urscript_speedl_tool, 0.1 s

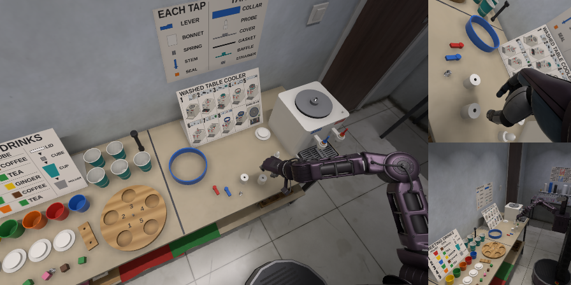R 240 847 388, 10 99 14, -79 -1 62, 16, tips 13 19 104, 13 59 105, 5 37 62, -8 34 56, -17 33 50. Base. Camera 988, 2 85 53, 100 -2 0

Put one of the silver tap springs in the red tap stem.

speedl(in_tool([0.247, 0.108, 0.072, 0.08, -0.07, -0.08]), a=5)
rq_move(204)
set_thumb([0.000, 0.000, 0.000])
set_index([0.000, 0.000, 0.000])
set_middle([0.000, 0.000, 0.000])
set_ring([0.000, 0.000, 0.000])
set_little([0.000, 0.000, 0.000])
set_base([0.000, 0.000, 0.00])
